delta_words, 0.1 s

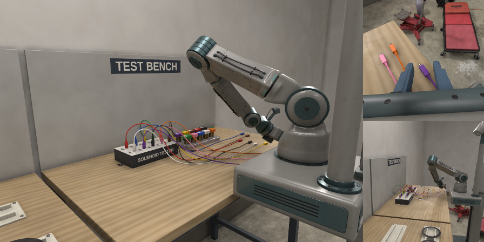R 470 320 1065, 80 56 18, 22 0 -97, 34. Base. Camera 377, 0 20 98, 100 1 0

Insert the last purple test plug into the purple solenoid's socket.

R right 4 down 7 away 1 tipaway 0 B500500500
